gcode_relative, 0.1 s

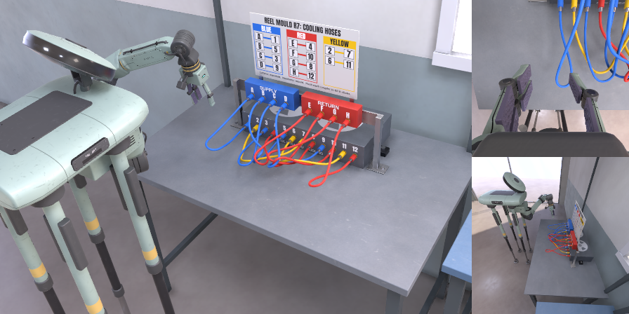R 587 -40 269, 21 -1 -98, -2 -100 0, 57. Base. Camera -605 -1146 1210, 61 51 -60, 57 -81 -11

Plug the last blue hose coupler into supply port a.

G91 G1 X-13.0 Y3.9 Z0.2 A0.0 B0.0 C0.0 S59.8
